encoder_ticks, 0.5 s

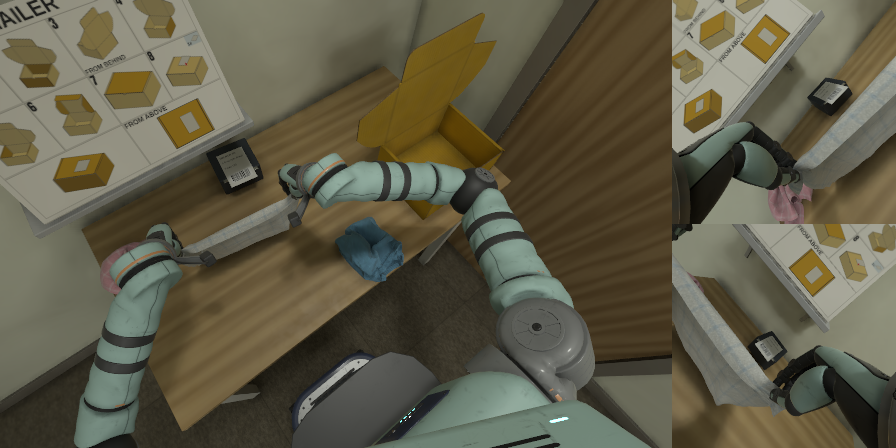R joints 60 48 -43 110 74 -106 92, 541 -147 238, 5 0 -100, 100 4 5, 0, tips 14 35 103, 19 47 104, 3 46 104. L joints 57 33 -32 101 68 -110 78, 570 111 238, 6 -1 -100, -99 13 -6, 0, tips 12 -30 105, 18 -41 105, 6 -40 105. Torso joints 275. Base. Camera 196 24 897, 32 -28 -91, -60 -80 3
2732,2590,1564,3303,2894,838,3089,0,14,35,103,19,47,104,3,46,104,2699,2424,1683,3195,2822,801,2933,0,12,-30,105,18,-41,105,6,-40,105,275,0,0,2048

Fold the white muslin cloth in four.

2791,2587,1591,3210,2928,856,3012,0,15,51,96,17,35,99,4,41,102,2780,2399,1690,3115,2840,775,2940,0,15,-56,94,15,-25,97,4,-33,101,275,0,0,2048
